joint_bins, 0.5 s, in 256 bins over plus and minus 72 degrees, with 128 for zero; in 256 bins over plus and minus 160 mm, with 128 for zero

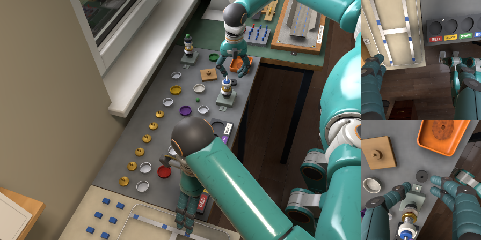R joints 118 55 -70 107 95 -94 -131, 485 -73 59, 0 0 -100, -86 -50 0, 34, tips 0 -26 146, 12 25 147, -12 25 146. L joints -51 92 103 115 111 -104 115, 331 459 176, 0 0 -100, 0 -100 0, 126, tips 0 75 145, 12 -74 147, -12 -74 147. Torso joints 305. Base. Camera 154 717 834, 39 -51 -77, -86 -50 -11

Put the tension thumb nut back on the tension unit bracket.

126 128 126 129 125 131 128 69 128 128 128 128 128 128 128 128 128 128 128 128 128 128 128 128 255 128 128 128 128 128 128 128 128 128 127 128 128 128
